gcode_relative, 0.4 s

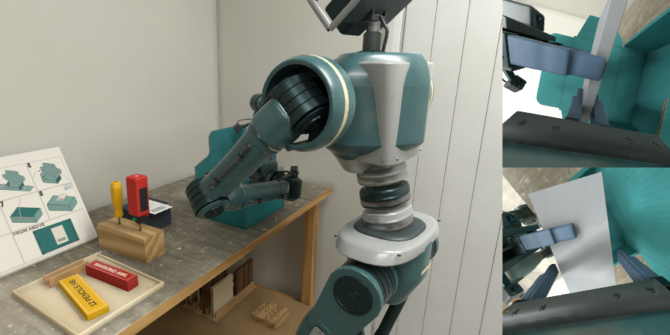R 452 -111 178, -1 0 -100, 98 -19 -1, 110. L 450 -50 169, 98 -19 1, 1 1 -100, 14. Base. Camera -367 804 507, 66 -70 -27, -73 -69 0

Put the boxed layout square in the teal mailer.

T1 G91 G1 X-0.1 Y0.4 Z-1.1 A0.0 B0.0 C0.0 S70.0
T2 G91 G1 X0.0 Y0.0 Z0.0 A0.0 B0.0 C0.0 S0.0
